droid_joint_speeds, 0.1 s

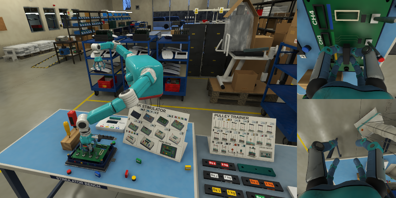R joints 94 92 -75 118 -67 94 129, 362 -361 323, -2 0 -100, -13 99 0, 61, tips 0 -37 123, 37 0 123, 0 37 123, -37 0 123. L joints 64 68 -81 63 -79 68 111, 513 512 60, 1 -4 -100, -26 96 -4, 19, tips 0 16 120, 17 0 121, 0 -17 121, -17 0 121. Torso joints 556. Base. Camera 383 1369 800, -26 -85 -45, -95 31 -2

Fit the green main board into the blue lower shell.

[0.00, 0.00, 0.00, 0.00, 0.00, 0.00, 0.00, 0.52, 0.000, 0.000, 0.000, 0.000, 0.000, 0.000, 0.000, 0.000, 0.000, 0.000, 0.000, 0.000, -0.02, -0.02, 0.00, -0.03, 0.00, -0.02, -0.01, 0.96, 0.000, 0.000, 0.000, 0.000, 0.000, 0.000, 0.000, 0.000, 0.000, 0.000, 0.000, 0.000, 0.000, 0.000, 0.000, 0.00]
